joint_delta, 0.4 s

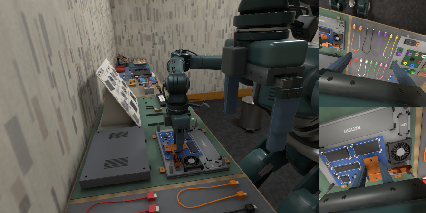R joints 95 11 -95 89 95 -86 78, 441 24 42, 1 1 -100, 1 100 1, 35. L joints 142 59 -115 98 -61 107 -142, 398 325 266, 0 0 -100, 0 100 0, 110. Torso joints 267. Base. Camera 570 576 407, -12 -92 -37, -99 15 -5

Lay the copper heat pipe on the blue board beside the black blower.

R495500497500495504501495 B500500500
